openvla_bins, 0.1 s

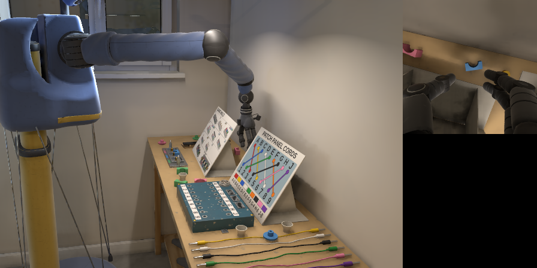R 235 63 1986, 5 95 32, 38 28 -88, 61, tips 0 -43 177, 15 40 178, -15 41 178. Base. Camera 1566, 2 -96 -27

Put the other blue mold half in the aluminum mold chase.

130 137 128 128 128 128 102 128 128 128 128 128 128 128 128 128 128 128 128
